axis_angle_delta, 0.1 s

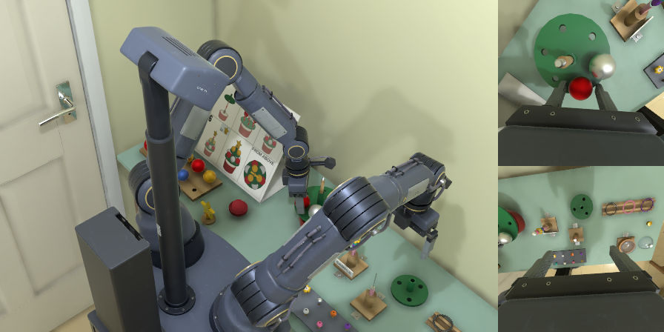R 444 -277 280, 0 0 -100, -2 -100 0, 110. L 450 64 118, 10 -11 -99, -76 -65 0, 55. Base. Camera -499 -785 1497, 47 54 -70, 76 -65 2

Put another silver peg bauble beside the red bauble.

right position: 0.0 0.0 0.0
left position: 0.0 0.0 0.7
base: 0.0 0.0 0.0
